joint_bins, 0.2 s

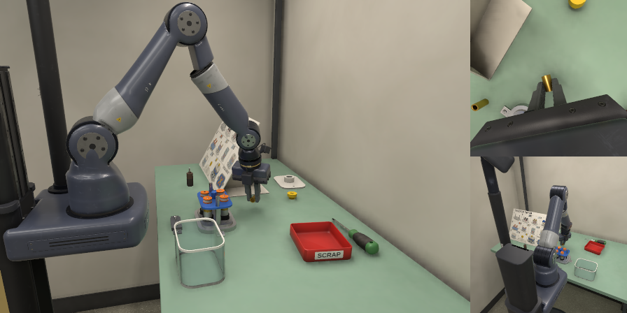R joints -7 46 98 24 28 -69, 503 95 865, 15 21 -97, 82 -58 0, 17. Torso joints 540. Base. Camera 212 -859 1276, 23 94 -27, 97 -23 0

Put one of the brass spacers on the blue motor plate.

120 130 114 77 154 181 0 128 128 128 128
